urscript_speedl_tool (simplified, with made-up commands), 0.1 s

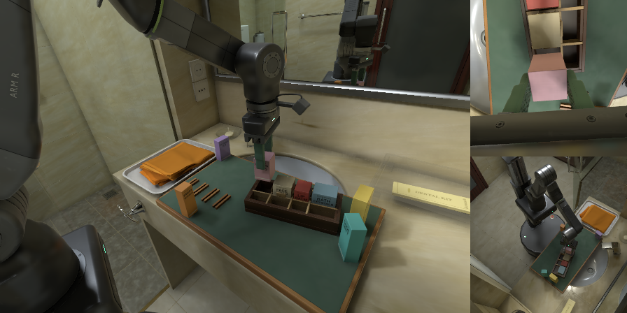R 43 310 488, 0 100 0, -44 0 -90, 42. Camera 463, -5 52 85, 100 10 0

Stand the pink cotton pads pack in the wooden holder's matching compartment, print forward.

speedl(in_tool([-0.003, 0.004, 0.094, 0.00, 0.00, 0.00]), a=5)
rq_move(163)
